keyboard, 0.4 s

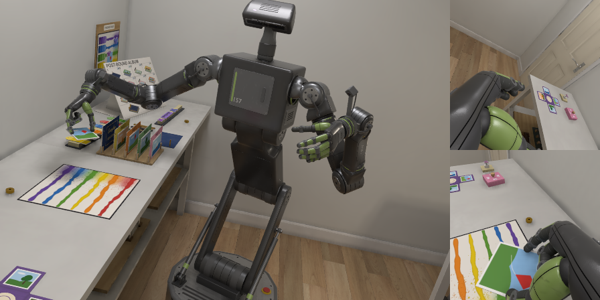R -426 554 1448, 37 83 -41, -76 2 -65, 39, tips 15 11 124, 16 85 126, 6 45 63, -10 42 56, -22 42 51. L 265 360 1124, -96 29 3, 0 -10 100, 96, tips 15 12 123, 21 -106 124, 4 -106 125, -13 -107 122, -28 -104 102. Base. Camera 727, 6 36 93, 99 -16 0

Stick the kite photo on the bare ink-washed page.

R> d28 f31 s45 q15 x15
